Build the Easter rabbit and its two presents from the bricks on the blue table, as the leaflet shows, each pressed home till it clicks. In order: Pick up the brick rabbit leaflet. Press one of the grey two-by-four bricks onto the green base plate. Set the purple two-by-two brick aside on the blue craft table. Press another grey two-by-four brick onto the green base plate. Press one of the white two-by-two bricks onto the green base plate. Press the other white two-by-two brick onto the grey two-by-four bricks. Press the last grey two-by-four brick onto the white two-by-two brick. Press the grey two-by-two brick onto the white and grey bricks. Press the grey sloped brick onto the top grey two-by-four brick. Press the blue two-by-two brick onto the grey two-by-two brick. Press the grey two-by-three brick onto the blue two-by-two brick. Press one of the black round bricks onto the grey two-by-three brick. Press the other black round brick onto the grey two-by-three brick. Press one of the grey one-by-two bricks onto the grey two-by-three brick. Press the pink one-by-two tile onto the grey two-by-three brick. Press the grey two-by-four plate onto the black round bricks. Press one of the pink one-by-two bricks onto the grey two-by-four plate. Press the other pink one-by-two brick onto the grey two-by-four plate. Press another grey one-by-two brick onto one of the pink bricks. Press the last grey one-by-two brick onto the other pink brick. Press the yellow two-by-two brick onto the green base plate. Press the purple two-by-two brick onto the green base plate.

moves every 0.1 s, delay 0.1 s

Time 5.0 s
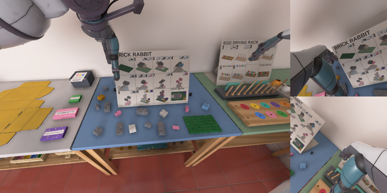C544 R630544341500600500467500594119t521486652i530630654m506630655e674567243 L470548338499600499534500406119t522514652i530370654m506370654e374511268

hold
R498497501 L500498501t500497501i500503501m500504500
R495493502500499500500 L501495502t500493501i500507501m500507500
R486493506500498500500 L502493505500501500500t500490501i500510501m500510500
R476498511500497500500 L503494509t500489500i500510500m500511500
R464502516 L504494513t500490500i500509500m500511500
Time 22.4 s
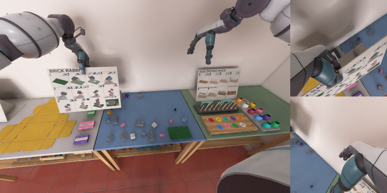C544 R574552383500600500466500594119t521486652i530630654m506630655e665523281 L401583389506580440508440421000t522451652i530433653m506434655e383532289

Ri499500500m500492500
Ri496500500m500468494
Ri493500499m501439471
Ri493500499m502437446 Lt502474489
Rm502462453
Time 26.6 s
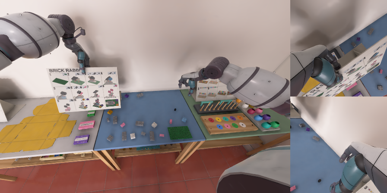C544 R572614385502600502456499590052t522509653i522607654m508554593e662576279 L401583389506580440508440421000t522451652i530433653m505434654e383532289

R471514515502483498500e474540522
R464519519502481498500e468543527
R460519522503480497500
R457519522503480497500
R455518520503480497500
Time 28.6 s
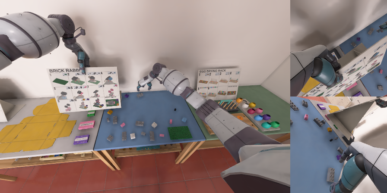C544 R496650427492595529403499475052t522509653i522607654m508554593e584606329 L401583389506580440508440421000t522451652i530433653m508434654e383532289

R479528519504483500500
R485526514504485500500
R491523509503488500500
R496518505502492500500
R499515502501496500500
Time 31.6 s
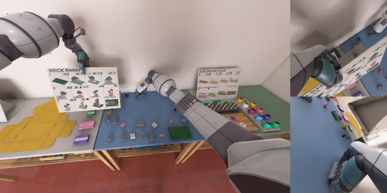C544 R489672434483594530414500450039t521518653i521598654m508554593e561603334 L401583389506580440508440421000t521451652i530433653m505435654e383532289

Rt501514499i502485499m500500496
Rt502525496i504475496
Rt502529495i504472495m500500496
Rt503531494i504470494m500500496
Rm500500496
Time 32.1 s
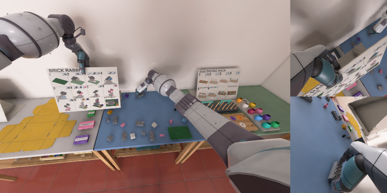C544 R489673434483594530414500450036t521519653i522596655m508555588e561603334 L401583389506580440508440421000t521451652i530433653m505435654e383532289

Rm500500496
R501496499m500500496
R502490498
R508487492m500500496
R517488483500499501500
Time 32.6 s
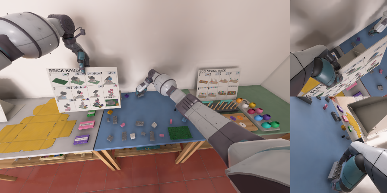C544 R490669433483594530414500450036t522519653i522596655m509555582e565604334 L401583389506580440508440421000t521451652i530433653m505435654e383532289

R527491474501497501500e547515484
R533490468501494502500m500501498
R536489463501494502500
R538489460501494502500
R538490457500494501500
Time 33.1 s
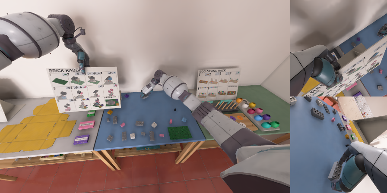C544 R505664417479592532417501444037t522519653i522596655m509556579e590611323 L401583389506580440508440421000t521451652i530433653m505435654e383532289

R538489457500495501500
R537490456500497501500
R536491455e554498467
R535492453500501502500
R533493451499503502500
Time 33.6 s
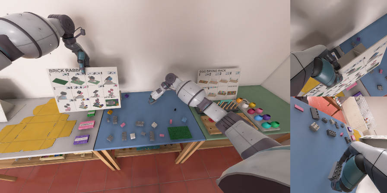C544 R523658396477591533419501441037t522519653i522596655m509556579e618612307 L401583389506580440508440421000t521451652i530433653m505435654e383532289

R531495450499505501500
R529496450499507501500
R528499449499510501500
R527501448499512501500
R526503449499512500500
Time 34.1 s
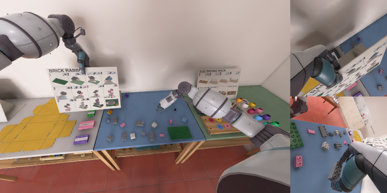C544 R538656371481591536411500453037t522519653i522596655m509556579e644604286 L401583389506580440508440421000t521451652i530433653m505435654e383532289

R523505453498512500500
R521506456498511500500e537458470
R519507459498510500500e536444480
R519507461498510500500e532436488
R518508463498509501500e524439492 Le501497500
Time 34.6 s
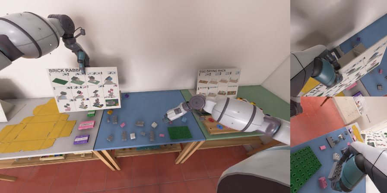C544 R549659350490592537404501472037t522519653i522596655m509556579e663580272 L401583389506580440508440421000t521451652i530433653m505435654e383532289

R516508466498508501500
R515507470498508500500
R515508471498508499500
R514508472499508500500
R510508476499507500500e495444526
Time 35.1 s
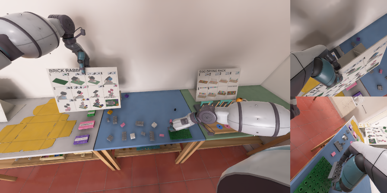C544 R557663335496593536401501486037t522519653i522596655m509556579e668549277 L401583389506580440508440421000t521451652i530433653m505435654e383532289

R505509484499505501500e498481509
R502508493499503501500
hold
R502501499
hold
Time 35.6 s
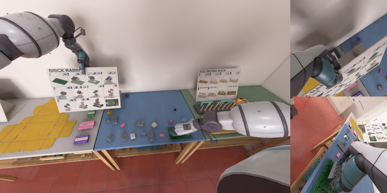C544 R559666331496593535400499491037t522519653i522596655m509556579e667545279 L401583389506580440508440420000t521451652i530433653m505435654e383532289

hold
R500503500500501499500
R502506500500501498500
R502507500
R501505501
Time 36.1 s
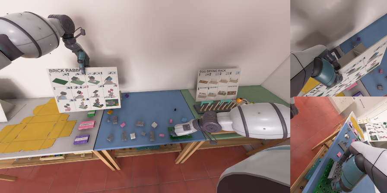C544 R559668330498594535400501492037t522519653i522596655m509556579e668548278 L401583389506580440508440421000t521451652i530433653m505435654e383532289

R499504501
R499503501
R499501500
R500501499
hold
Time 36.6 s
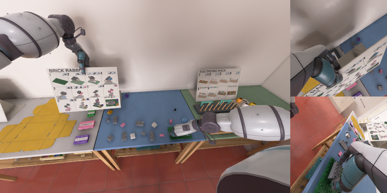C544 R559669331498594535400501492037t522519653i522596655m509556579e668551276 L401583389506580440508440421000t521451652i530433653m505435654e383532289

R501501501
R500501501
R498502501
hold
R501502499
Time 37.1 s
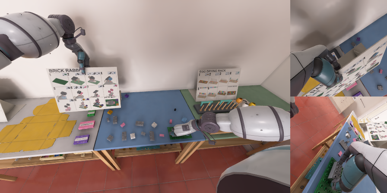C544 R559670331498594535400501492037t522519653i522596655m509556579e668553275 L401583389506580440508440421000t521451652i530433653m505435654e383532289

R502503499
R501504500
R501505500
R501506500
hold
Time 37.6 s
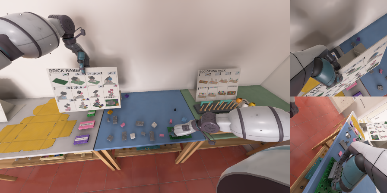C544 R559670331498593535400501492037t521519653i521596655m509556579e668553275 L401583389506580440508440421000t521451652i530433653m505435654e383532290

R501505500500501500500
Lt499475489
hold
hold
R501501499t502516498i502485498
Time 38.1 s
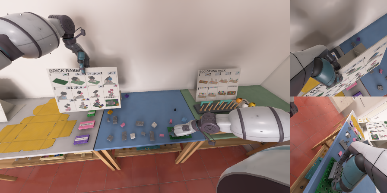C544 R559670331498593536400501493037t520519653i521596655m509556579e668553275 L401583389506580440508440421000t521451652i530433653m505435654e383532290

R501498498t500499500i500499500
R500498499i500501500
R499497500
R500492499t500501500
R501487499t500499500i500501500
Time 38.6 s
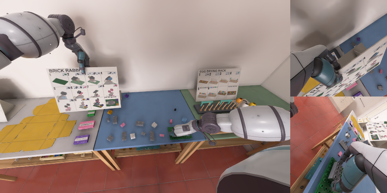C544 R559668330498594535400501493040t521516653i521598655m509556579e668549277 L401583389506580440508440421000t521451652i530433653m505435654e383532289

R504484500501500498500t500496500i500504500m500500501
R509487500500502496500t500494500i500507500m500499506
R518490499500503492500i500505500m500498509
R524495499501504490500t501498500m500498509
R522498499501503491500m500500507
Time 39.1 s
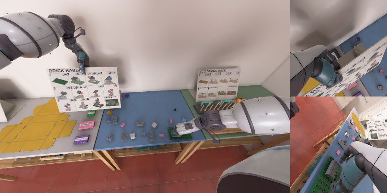C544 R566662330508593537401510496048t521511653i521604655m509554587e666534282 L401583389506580440508440421000t521451652i530433653m505435654e383532289

R515501499500502494500m500501505
R507505499
R503508500m500500502
R500511500m500500501
R500513500
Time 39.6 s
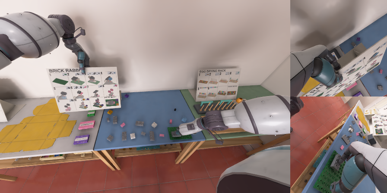C544 R569665330513592536401515498047t521511653i521603654m508554593e666534281 L401583389506580440508440421000t521451652i530433653m505435654e383532289

R501516499
R502517499i501503500
R504516500i501506501
Ri501508501
Ri501510501
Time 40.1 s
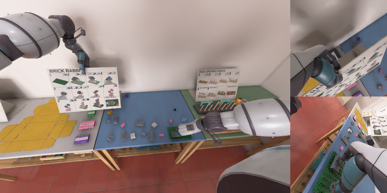C544 R568666331509592537401511498045t522511653i521598654m508554593e666536282 L401583389506580440508440421000t521451652i530433653m505435654e383532290

Ri502511501
Ri502513501
Ri502514501
Ri502515501
R503506500500501495500i502516501
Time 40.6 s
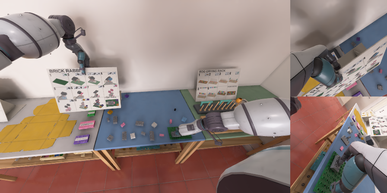C544 R569666331509592537401510498045t522511653i521599654m508554593e666536282 L401583389506580440508440421000t521451652i530433653m505435654e383532290

R501490499500500498500i503517501
R494481502500501500500
R485480509500504500500i501501500
R477490514500507500500t500504500i498497500
R472499520501508500500t500507500i498492500
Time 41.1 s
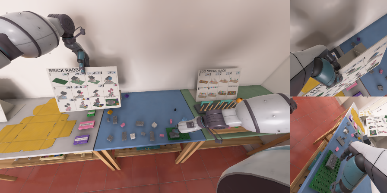C544 R564660333510593537400509503052t521512653i523613655m508554593e667535281 L401583389506580440508440421000t521451652i530433653m505435654e383532289

R469503526502508501500t500510500i499490500e504583483
R465504529502508501500t500510500i500489500e495591487
R460503532503508501500i500490500e484592495
R455503534502508501500t500501500i500490500e474593501
R456504535502508501500t500501500i500495500e465587507
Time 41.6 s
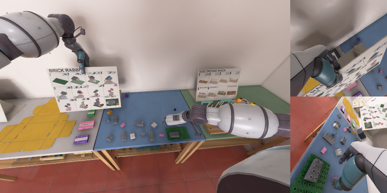C544 R546662347514592537402508517032t521523653i522597655m508554593e662579276 L401582389506580440508440420000t521451652i530433653m505435654e383531289

R453503537502508501500t500502500i500495500
R453503538502508501500t500501500
R454502538502508501500t501509498i501488498m500500497
R454502538502508501500t500501500i500497500m500500501
R454502538501508501500i500501500m500500501
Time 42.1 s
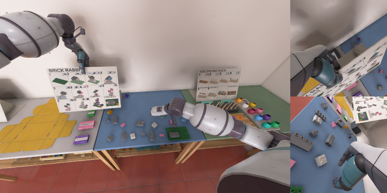C544 R523663365517592536405506530022t522529652i522587654m509554591e638612285 L401582389506580440508440421000t521451652i530433653m505435654e383531289

R454501539500507502500
R455501539500507502500
R456500540500506502500t500499500
R457500540499506503500e442522523
R457499542498505503500e442517523
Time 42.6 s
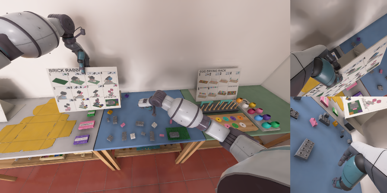C544 R501663384517593531409503541027t521525653i522591655m509554593e609626299 L401583389506580440508440421000t521451652i530433653m505435654e383531289

R457500541497505503500
R458499542498504503500
R459500543498504504500
R460501543498504504500
R461500544498504503500
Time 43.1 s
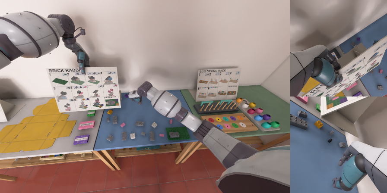C544 R479663404514596524412501547028t521525653i522591655m509554593e581628311 L401583389506580440508440421000t521451652i530433653m505435654e383532289

R461500544498503503500
R462500544498503503500
R465501542498503503500
R469501538498504502500
R475501533498505502500
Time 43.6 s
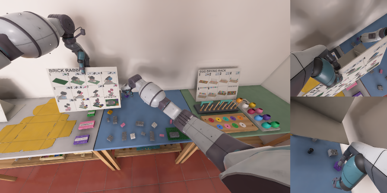C544 R459664423511598516414501551028t521525653i522591655m509554593e555619323 L401583389506580440508440421000t521451652i530433653m505435654e383532289

R483503524499504502500
R492507514500504501500
R499508506
R501504503
hold
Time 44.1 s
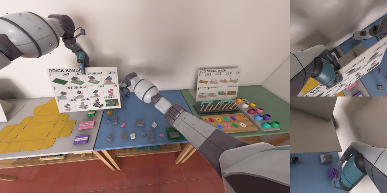C544 R454666430511598514417501556028t521525653i522591655m509554593e546615326 L401583389506580440508440421000t521451652i530433653m505435654e383532289

hold
hold
R500501502500499501500
R500502504500498501500
R500503504
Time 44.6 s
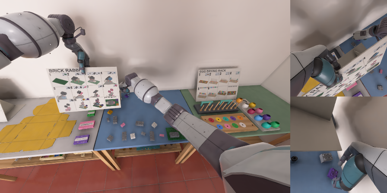C544 R454666431510599514416500555028t521525653i522591655m509554593e546614326 L401583389506580440508440421000t521451652i530433653m505435654e383532289

R500506503
R500511502
R500516501t500502500i500499500
R500516500t500506500i500495500
R501513499t500509500i501492500
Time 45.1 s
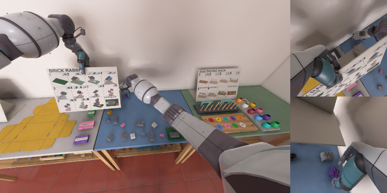C544 R454672432510599514416500554025t521527653i522590655m509554593e544615326 L401583389506580440508440421000t521451652i530433653m505435654e383532289

R501506500t500511500i501490500
Rt500511500i501489500
R500500500t500501499i500498499
Rt501510497i501489497m500500497
Rt502520493i503480493m500499496
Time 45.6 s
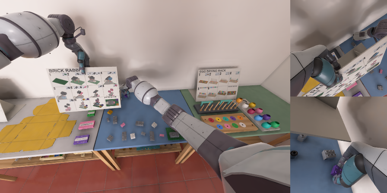C544 R454674432509599514416500554014t521534653i523582654m509554592e544615325 L401583389506580440508440421000t521451652i530433653m505435654e383532289

Rt503525492i504476492
Rm500500496
Rt503525492i504475492m500500496
Rm500500496
R501496500m500500496
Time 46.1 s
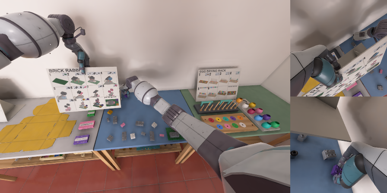C544 R454674432509598514416500554012t521536653i523581654m509554586e544615325 L401583389506580440508440421000t521451652i530433653m505435654e383532289

R503489500
R511485499m500500496
R523486498500499500500
R537490497499497500500m500501497
R547490497499497500500
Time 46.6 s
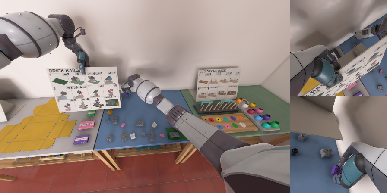C544 R462668431509598515415500553012t521536653i523581654m509554580e552616325 L401583389506580440508440421000t521451652i530433653m505435654e383532289

R553490497499497501500
R556490496499496501500
R558491497
R558491497499497500500
R559492497498498500500
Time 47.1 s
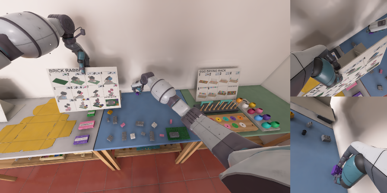C544 R489663430508599515412499548012t521536653i523581654m509555579e575619322 L401583389506580440508440421000t521451652i530433653m505435654e383532289

R559492498e544494493
R559493499498501500500
R559494500499502500500
R559496500499504500500
R558499501500506500500
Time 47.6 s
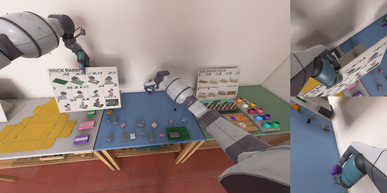C544 R519659430508599514413500550012t521536653i523581654m509555579e596616317 L401583389506580440508440421000t521451652i530433653m505435654e383532289

R558501503500507500500
R558504505500507499500
R558506506500507499500
R557508506500506499500
R555510506500505499500
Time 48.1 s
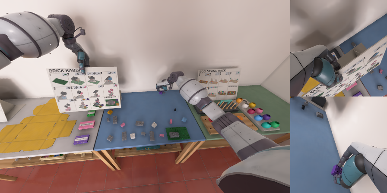C544 R548661432510599513420500560012t521536653i523581654m509555579e611614310 L401583389506580440508440421000t521451652i530433653m505435654e383532289

R552510507501505499500
R547510506501504499500
R540508506501504499500
R529508504
R518511502500502500500
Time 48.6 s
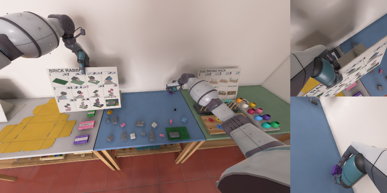C544 R570666435512598513424500565012t521536653i523581654m509555579e618612307 L401583389506580440508440421000t521451652i530433653m505435654e383532289

R508509501
R503505501
hold
hold
hold
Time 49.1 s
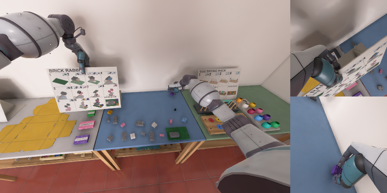C544 R572668436512598513424500565012t521536653i523581654m509555579e618612307 L401583389506580440508440421000t521451652i530433653m505435654e383532289

R500506500
R500512500
R500514500
R500510500
hold
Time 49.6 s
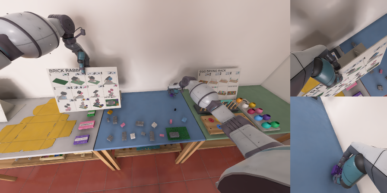C544 R572673436512598513424500565012t521536653i523581654m509555579e617614306 L401583389506580440508440421000t521451652i530433653m505435654e383532289

hold
hold
hold
R500499499t502519495i503481495m500501499
R500497498t501506499i501493499m500500499
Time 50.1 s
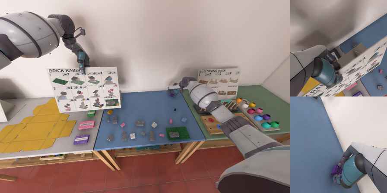C544 R572673436512598513424500566012t521536653i523582654m509555579e617614306 L401583389506580440508440421000t521451652i530433653m505435654e383532289

R501496499t500499500i500500499m500499500
R501497500i500501500m500499501
R500499500
Rt500500499i500501500
Rt500497500i500502500
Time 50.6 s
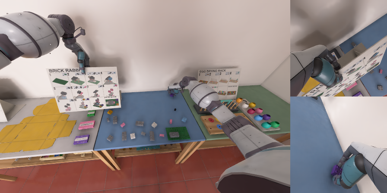C544 R572672435512598513424500565015t521534653i523584655m509555580e617614306 L401583389506580440508440421000t521451652i530433653m505435654e383532289

Rt500493500i499505500m500500504
Ri499505500m500500507
Rt500496500i499502500m500500507
Rm500500507
R500495500m500500503
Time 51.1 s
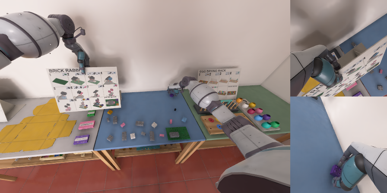C544 R572672435512598513424500565024t521527653i522589655m509554588e617614306 L401583389506580440508440421000t521451652i530433653m505435654e383532289

R500487500m500500503
R500477500m500500503
R500469499500501500500
R501461499m500500502 L501499500
R501453498500502501500 L503499500
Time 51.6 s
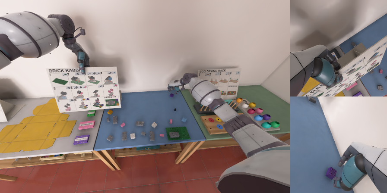C544 R572660435512598513425500566024t521527653i522589655m509554592e621610307 L401583389506580440508440421000t521451652i530433653m505435654e383532289

R500447497499502501500 L506499500
R500445495499502501500 L510499500
R501442494499503501500 L514499501
R501443491499503501500 L518499501
R502443488498504501500 L522499502
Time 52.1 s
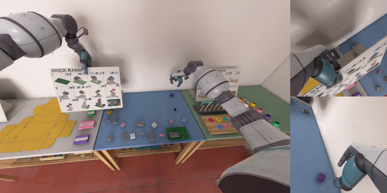C544 R572632433511599513428499569024t521527653i522589655m509554592e627602308 L406583389506580440508440421000t521451652i530433653m505435654e384532290

R501445485498504501500 L525499502
R502444482498505501500 L529499502e509497506
R502446479498505502500 L533499502e511497507
R502447475498506502500 L536499503e513498508
R502449473498507502500 L538499503e514499508
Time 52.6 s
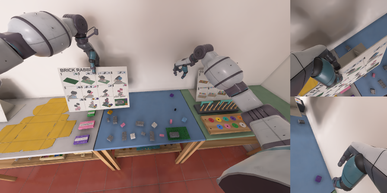C544 R573605423510599509434500575024t521527653i522589655m509554592e634593308 L421583391506580440508440420000t521451652i530433653m505435654e389531294

R502451469498507502500 L541500503e516499510
R502453467497508503500 L542499503e518499511
R503456462497509503500 L544499503e520500512
R503461458497511504500 L545499503e522499512
R503469454497512504500 L547499504e525499513
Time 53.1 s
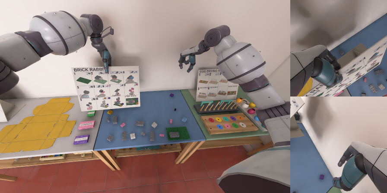C544 R574582406507600505447499585024t521527653i522589655m509554592e643584303 L442583393506580440508440421000t521451652i530433653m505435654e398531299

R504478453497512504500 L547498504e526499513
R504489456497511504500 L547499503e526500513
R503499462497510504500 L547500503e527499512
R502507471498508503500 L546499504e529498512
R501513482498506502500 L544499504e529499511
